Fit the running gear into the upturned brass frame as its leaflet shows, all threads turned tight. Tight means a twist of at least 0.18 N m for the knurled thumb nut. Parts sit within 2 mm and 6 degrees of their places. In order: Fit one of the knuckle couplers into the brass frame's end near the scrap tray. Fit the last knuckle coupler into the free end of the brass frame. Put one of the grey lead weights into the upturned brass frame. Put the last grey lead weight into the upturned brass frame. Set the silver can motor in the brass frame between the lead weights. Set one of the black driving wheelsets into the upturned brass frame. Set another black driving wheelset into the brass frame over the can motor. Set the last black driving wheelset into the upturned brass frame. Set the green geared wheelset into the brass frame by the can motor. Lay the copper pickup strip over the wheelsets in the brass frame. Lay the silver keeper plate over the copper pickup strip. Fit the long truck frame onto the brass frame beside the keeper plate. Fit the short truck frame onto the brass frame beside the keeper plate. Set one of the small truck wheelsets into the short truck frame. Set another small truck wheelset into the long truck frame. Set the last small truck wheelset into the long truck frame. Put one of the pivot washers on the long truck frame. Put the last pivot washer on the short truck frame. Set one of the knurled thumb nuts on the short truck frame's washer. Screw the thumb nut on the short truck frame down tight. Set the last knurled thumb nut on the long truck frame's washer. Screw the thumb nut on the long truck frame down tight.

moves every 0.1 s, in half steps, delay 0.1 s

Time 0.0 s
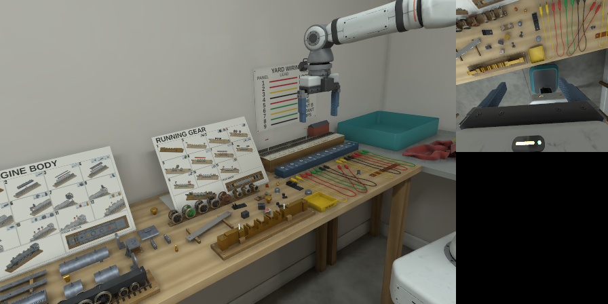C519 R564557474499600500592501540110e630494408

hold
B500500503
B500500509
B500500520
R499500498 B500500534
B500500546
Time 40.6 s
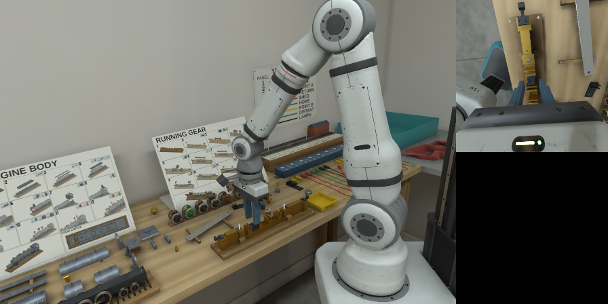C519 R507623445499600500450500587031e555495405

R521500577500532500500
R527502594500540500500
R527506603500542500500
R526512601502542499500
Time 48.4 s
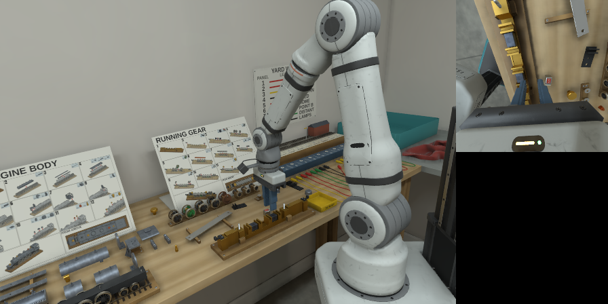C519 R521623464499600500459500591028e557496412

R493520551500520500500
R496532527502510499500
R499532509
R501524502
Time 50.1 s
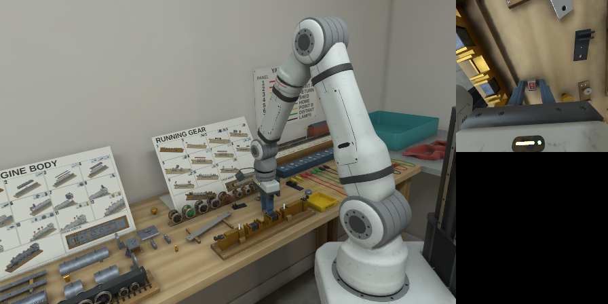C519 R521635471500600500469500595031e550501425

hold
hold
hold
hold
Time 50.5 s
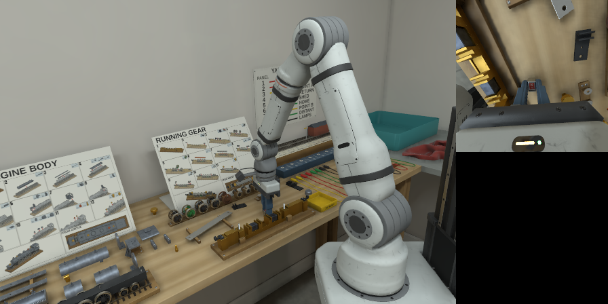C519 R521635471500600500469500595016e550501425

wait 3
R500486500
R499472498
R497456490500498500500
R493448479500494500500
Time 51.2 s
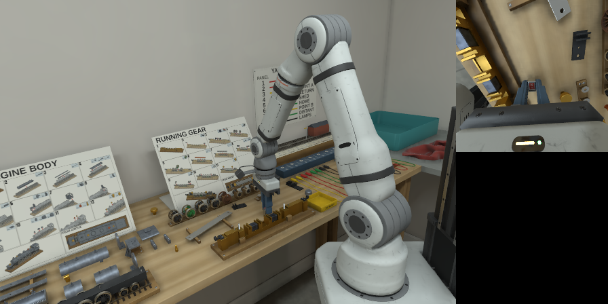C519 R521631471500600500469500595016e553499421

R488450451500484500500
R482462424500478500500
R478478413500474500500
R477494417498474501500
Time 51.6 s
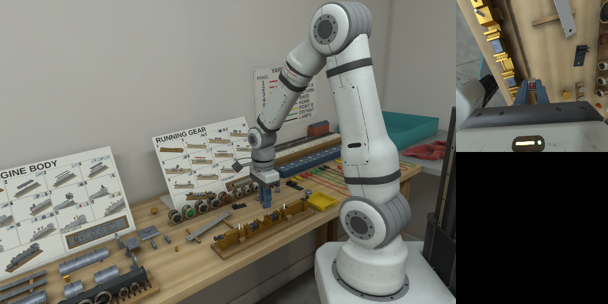C519 R517621458500600501457499590016e558495407

R485502442498482501500
R491504467498490501500
R498504486
R499502496
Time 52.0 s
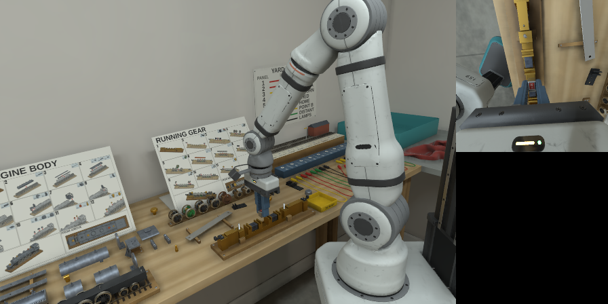C519 R515622447500600500447500584016e559494403

hold
hold
R500504500
R500508500
R500508500
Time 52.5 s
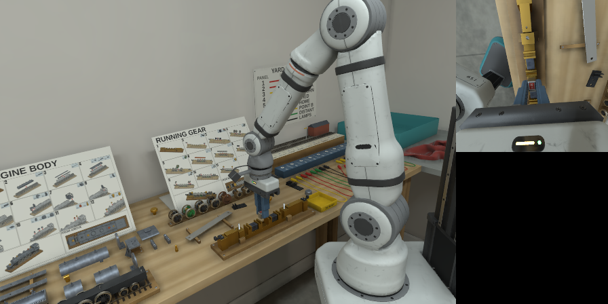C519 R514622447499600500447500585016e558494404

R500506500
hold
hold
hold
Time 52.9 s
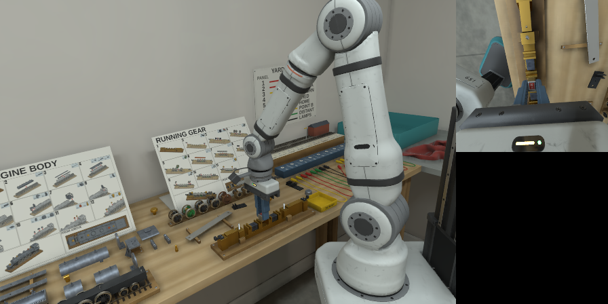C519 R514624447500600500447500585016e558495405

R500508500
R500518500
R500522500
R500518500
R500512500
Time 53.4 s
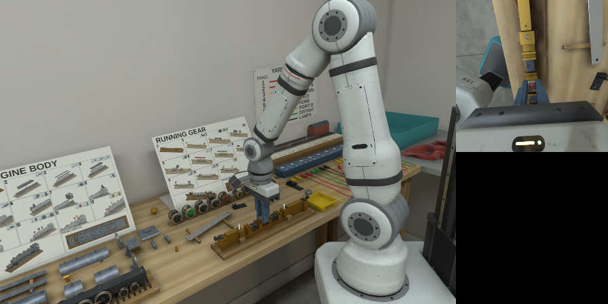C519 R514627447500600500447500585016e555495407

R500506500
hold
R500500500
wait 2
R500502500
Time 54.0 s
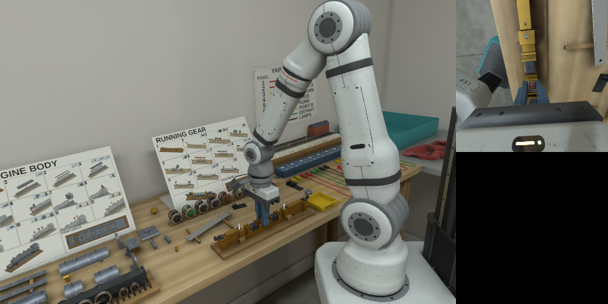C519 R514629447500600500447500585016e554496408

R500502500502500499510
R500502500500500500508
R500500500500500500500
hold
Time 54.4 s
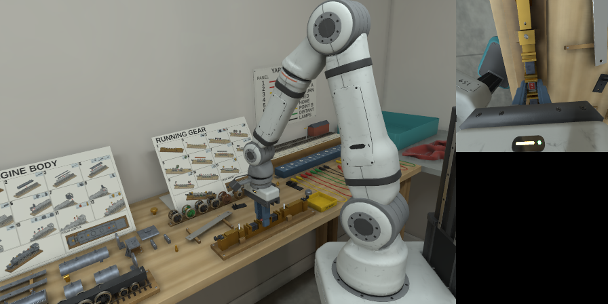C519 R514629447500600500447499585024e554496408

hold
hold
R500490500
R500480500
R500472500
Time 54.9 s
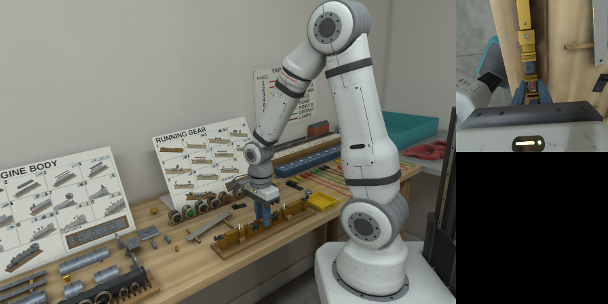C519 R514628447500600501447499585024e556495407

R500472500500500500526
R496482506
R487492513
R469498533
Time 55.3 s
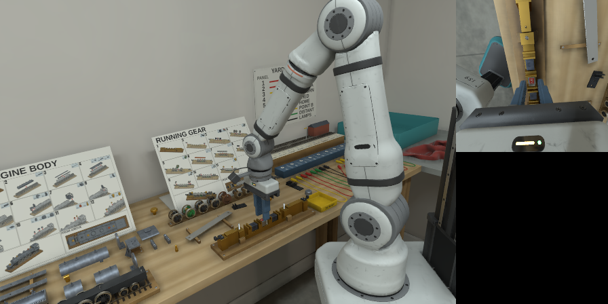C519 R514623448500600501447499585030e557495405

R450500552
R434502570
R426500577
R425500579
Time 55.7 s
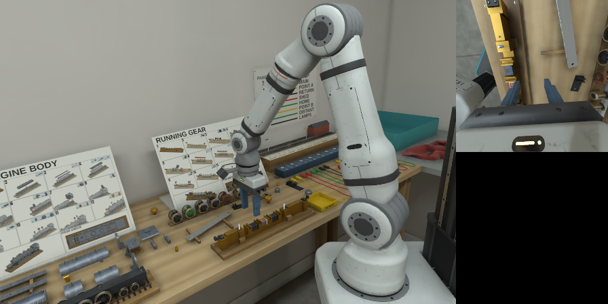C519 R502623460500600500447500585050e547499416

R425500579501498502500
R423502580
R424502577
R431502573500500500500
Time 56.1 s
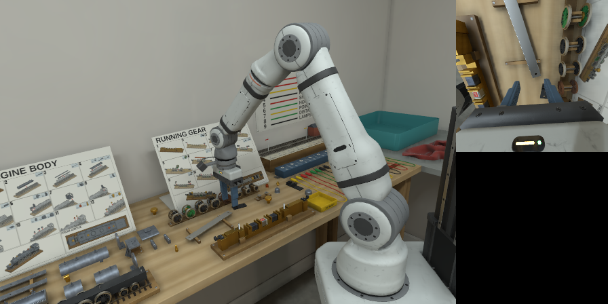C519 R485623477499600500446500584050e535507428

R441504563
R459504543
R478504522
hold
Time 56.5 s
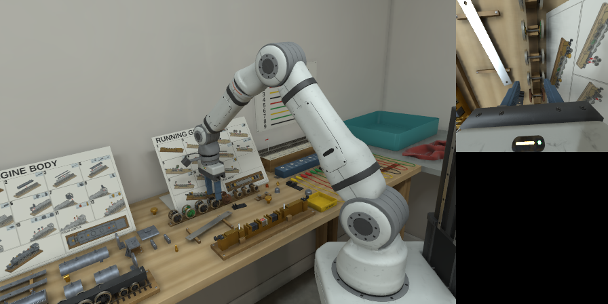C519 R474624489500600500446500584050e529513435

hold
hold
hold
R498512501
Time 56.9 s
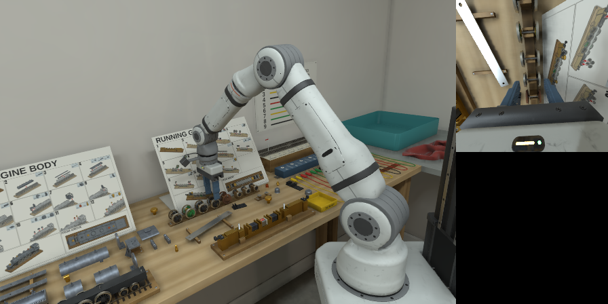C519 R474624489500600500446500584050e528513435

R498526501
R500532500
R500530500
R500524500
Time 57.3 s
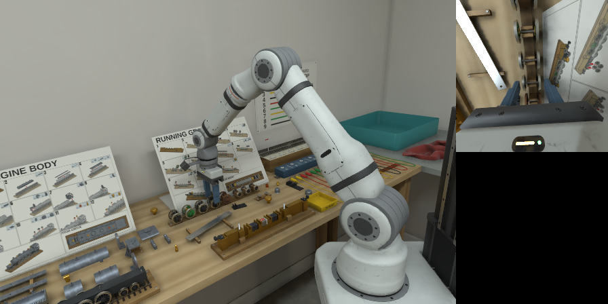C519 R474629489500600500446500584050e526516437

R500516500
hold
hold
R500500500500500500460
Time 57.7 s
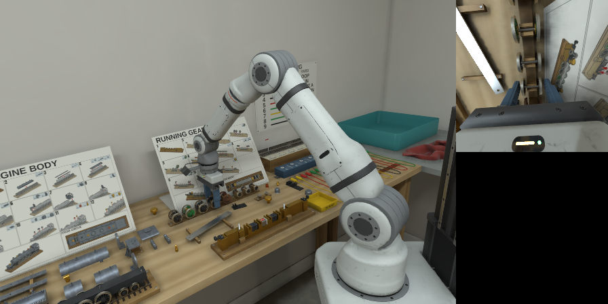C519 R474632489499600500446500584050e526516437

R500500500500500500460
R500500500500500500460
R500500500500500500460
R500500500500500500462
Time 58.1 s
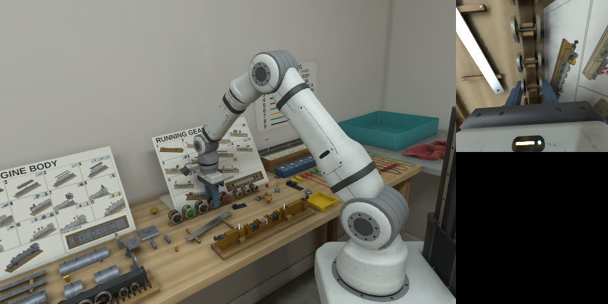C519 R473632489500600500446500584038e526516438

hold
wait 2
R500486500
R500472500
R500458500
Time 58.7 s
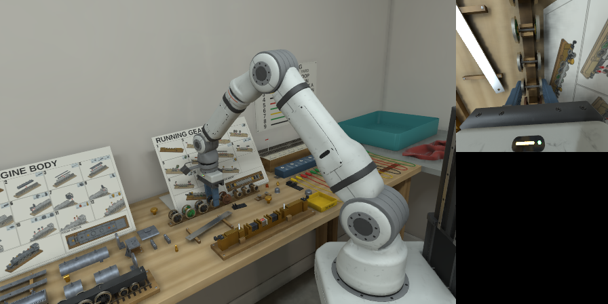C519 R473629489500600500446500584038e527515437

R502452499
R512460492
R526472483
R552486466
